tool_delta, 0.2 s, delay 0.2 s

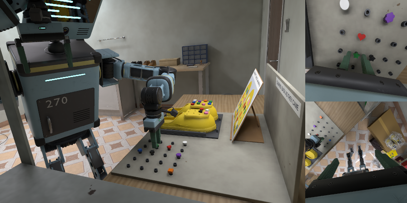R -317 32 608, 0 100 0, -78 0 -62, 110. L -23 402 761, -1 100 -1, -38 -1 -92, 32. Base. Camera 440, -3 28 96, 100 10 0

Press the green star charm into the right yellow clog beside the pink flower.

R500500500 L500500502500500500468
